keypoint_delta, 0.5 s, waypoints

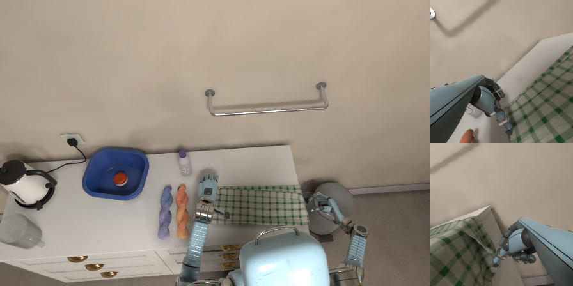R 446 1500 539, -87 50 3, 3 0 100, 14, tips 17 62 127, 16 117 127, 7 68 82, -9 63 72, -20 61 63. L -36 1356 554, 0 100 2, -9 2 -100, 74, tips 16 -44 128, 25 -134 127, 7 -134 127, -11 -135 123, -28 -138 107. Camera 2232, -2 86 52, 100 2 0

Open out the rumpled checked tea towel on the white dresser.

R466499498494489504497489513t499500500i500500500m500500499r500500500l500500500 L500500500499500495500500504t500500500i500500500m500500500r500500500
